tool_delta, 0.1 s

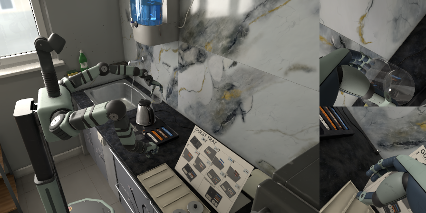R -68 977 1123, 19 97 16, 73 -25 64, 32, tips 13 17 105, 20 62 106, 5 61 105, -8 34 55. L -44 870 1694, 0 100 1, -88 1 -47, 75, tips 13 7 104, 18 -80 106, 3 -81 106, -11 -78 103. Base. Camera 1928, -1 50 86, 100 3 0

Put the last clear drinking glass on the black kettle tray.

R500500500500500500501t500500500i500500500m500500500r500500501 L551502483500500503484t498482503i499512501m500506500r501502500 B500500500
